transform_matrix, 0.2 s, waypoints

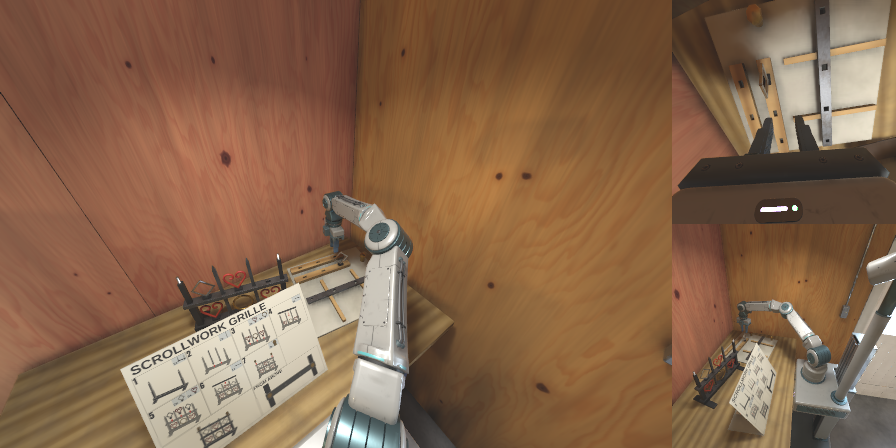R 637 -338 180, 1 -1 -100, -97 24 -1, 31. Base. Camera -3 98 790, 69 -48 -54, -57 -82 0
matrix: -0.240 -0.971 0.008 0.637 -0.971 0.240 -0.007 -0.338 0.005 -0.010 -1.000 0.180; gripper: 0.031
base: 0.000 0.000 0.000

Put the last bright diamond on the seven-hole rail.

matrix: -0.241 -0.970 0.012 0.656 -0.970 0.241 -0.004 -0.379 0.001 -0.012 -1.000 0.154
